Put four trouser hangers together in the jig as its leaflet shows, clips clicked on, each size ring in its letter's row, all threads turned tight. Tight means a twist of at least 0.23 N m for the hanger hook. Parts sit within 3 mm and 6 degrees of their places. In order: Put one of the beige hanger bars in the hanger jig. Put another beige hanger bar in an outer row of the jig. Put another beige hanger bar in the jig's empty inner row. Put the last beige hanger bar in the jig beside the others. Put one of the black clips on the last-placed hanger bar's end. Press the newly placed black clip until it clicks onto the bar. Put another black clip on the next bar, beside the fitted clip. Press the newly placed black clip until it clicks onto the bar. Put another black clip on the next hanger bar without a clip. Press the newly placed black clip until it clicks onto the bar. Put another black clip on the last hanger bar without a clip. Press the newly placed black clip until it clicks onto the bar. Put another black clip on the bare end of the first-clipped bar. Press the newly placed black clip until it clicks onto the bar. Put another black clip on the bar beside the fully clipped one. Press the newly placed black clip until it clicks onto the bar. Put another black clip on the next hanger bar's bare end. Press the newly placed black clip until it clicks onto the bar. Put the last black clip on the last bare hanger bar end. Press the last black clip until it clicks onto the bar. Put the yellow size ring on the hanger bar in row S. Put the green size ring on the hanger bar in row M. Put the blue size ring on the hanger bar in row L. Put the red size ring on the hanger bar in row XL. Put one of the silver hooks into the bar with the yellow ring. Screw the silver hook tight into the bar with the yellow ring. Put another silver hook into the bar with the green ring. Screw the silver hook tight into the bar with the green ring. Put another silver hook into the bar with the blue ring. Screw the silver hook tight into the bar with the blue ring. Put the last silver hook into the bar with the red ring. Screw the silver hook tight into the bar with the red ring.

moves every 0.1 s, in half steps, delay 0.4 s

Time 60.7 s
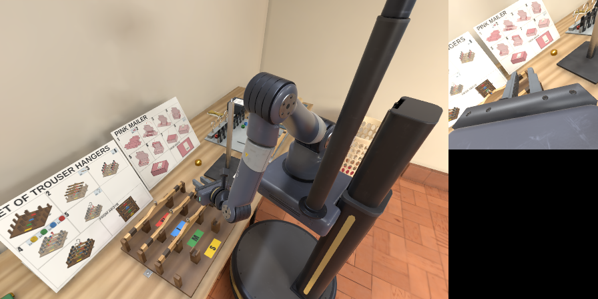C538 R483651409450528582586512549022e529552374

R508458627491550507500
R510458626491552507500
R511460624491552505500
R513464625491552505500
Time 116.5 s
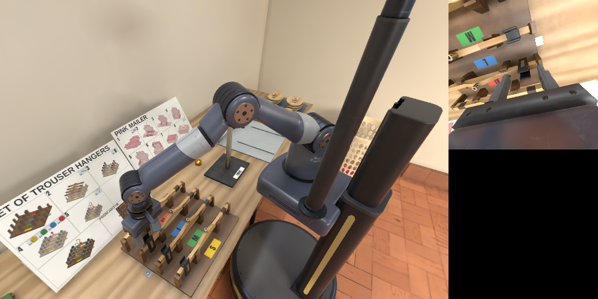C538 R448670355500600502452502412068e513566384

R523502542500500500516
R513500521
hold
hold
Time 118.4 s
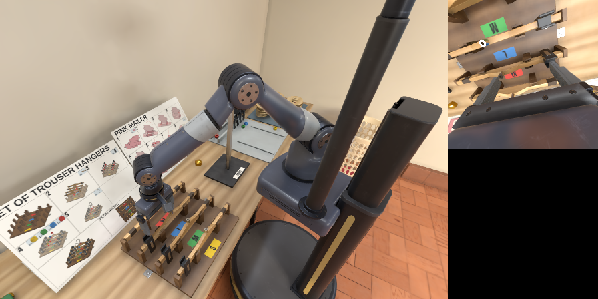C538 R454665371501600503452503412103e517554394

R512488631
R514488627501500503495
R517490631
R521490630500500500494
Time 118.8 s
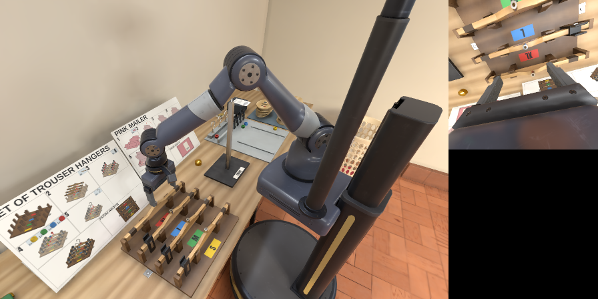C538 R454659396501600502452503412092e518547408

R528492631
R529492627500500500495
R532494626
R535498628502500501494
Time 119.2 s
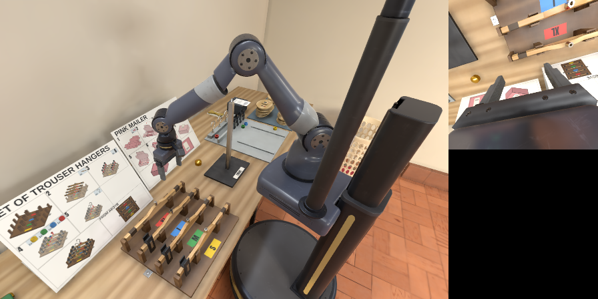C538 R457657424501600502452502412082e521543422

R541500625
R544498623502500501495
R550500625
R553502622500500500494
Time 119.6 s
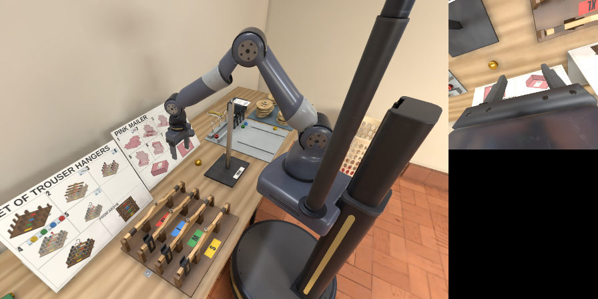C538 R463656451501600501452501412071e524542436

R555504618
R557504617501500498495
R562506617
R564508611502500501494
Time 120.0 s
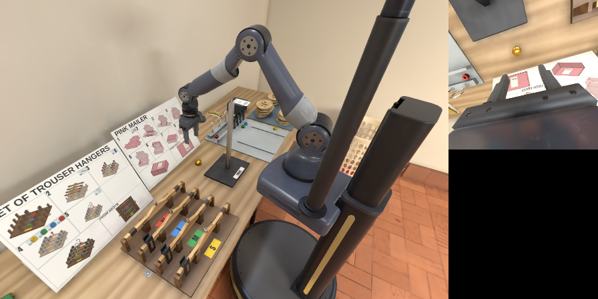C538 R472657478500600501452501412060e529543450

R570510612
R571510610500500500495
R574512607
R576512608502502501495
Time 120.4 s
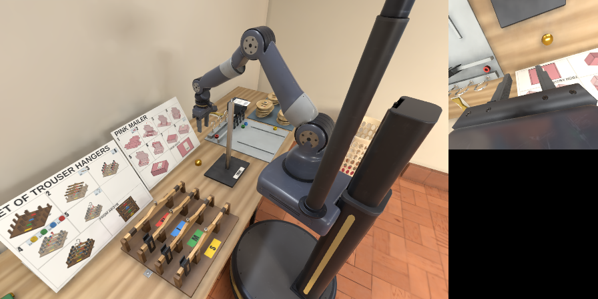C538 R482658500501600500452501412053e533545460

R578514604
R578516598500500500496
R573522585
R562526569
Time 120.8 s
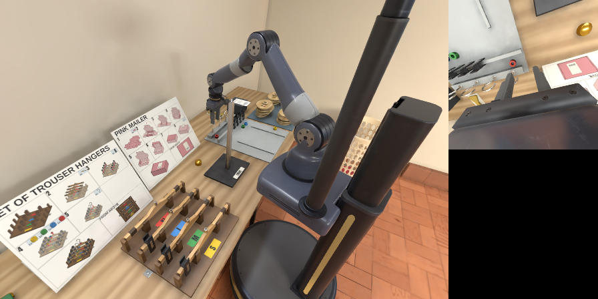C538 R497660525500600500452500412042e540550473

R539528542
R521528522
R507516505
R503504499
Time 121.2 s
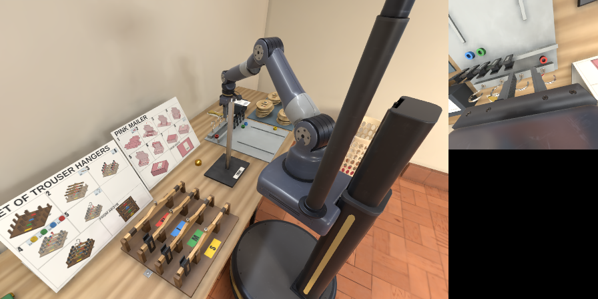C538 R515665548500600499452499412033e549560488

R501498498
hold
hold
hold
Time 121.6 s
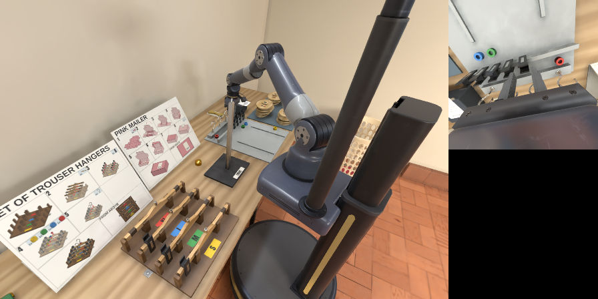C538 R519670552500600499452499412033e550563490

hold
R500498496
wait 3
R500508500
R502520501
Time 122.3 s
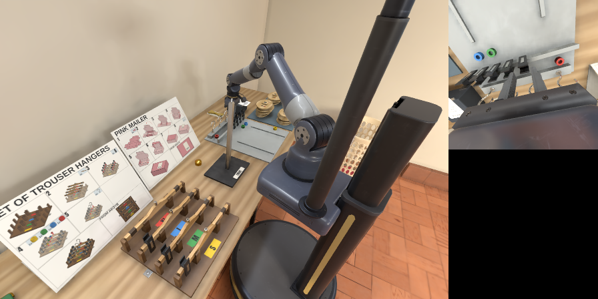C538 R518670552500600500452500412033e550563490

R502532501
R501538498
R502534496
R501522498
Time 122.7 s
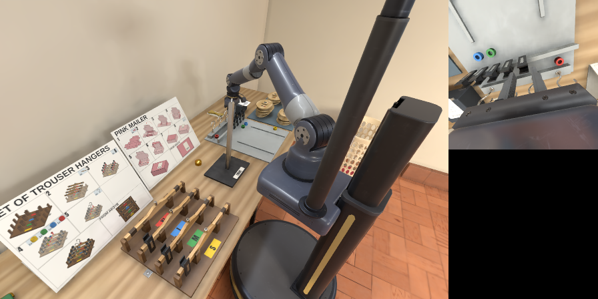C538 R518671552500600500452500412033e549565491

R503512499
hold
hold
R501498498502500501467
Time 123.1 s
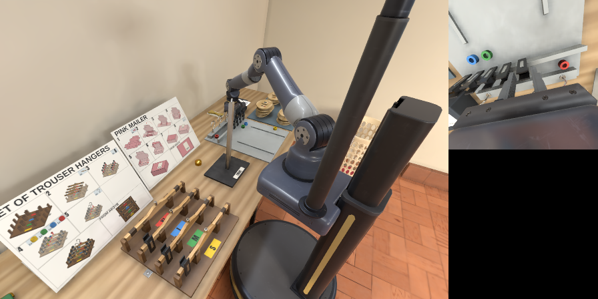C538 R518678552500600500452500412033e549568492

hold
hold
hold
hold
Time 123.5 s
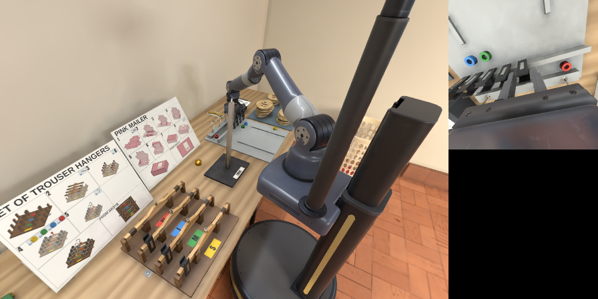C538 R518680552500600500452500412033e548569493

hold
R500482500
R499464497
R494440489
R481426473
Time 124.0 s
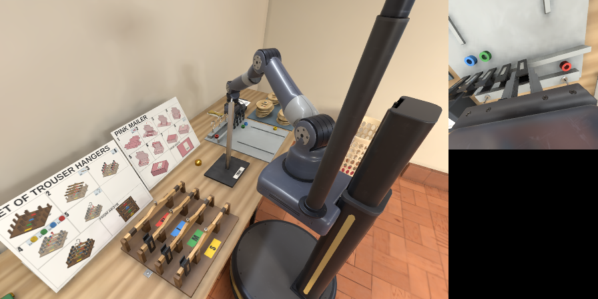C538 R518680552500600500452500412023e548569493

R459432442
R439446412
R430458397
R430460393498500499500
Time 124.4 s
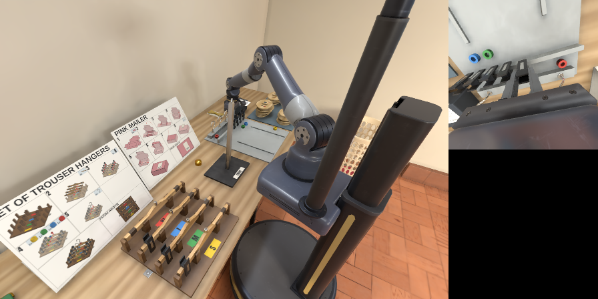C538 R517671551500600501452500412023e549561488

R433464392
R433464390
R435466391
R435468391
